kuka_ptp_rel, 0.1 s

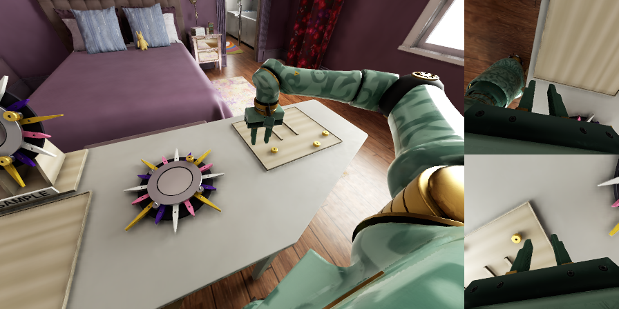R joints 102 72 -87 107 -126 107 27, 501 -389 87, 0 0 -100, 44 90 0, 36. L joints 98 67 -67 132 145 -130 7, 414 276 163, -1 0 -100, 96 -27 -1, 24. Torso joints 173. Base. Head -37 46. Camera 210 -48 469, 55 -42 -72, -60 -80 0

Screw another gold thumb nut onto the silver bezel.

R: PTP_REL {A1 -0.34, A2 2.28, A3 -0.71, A4 -0.06, A5 0.52, A6 -1.56, A7 -10.87}
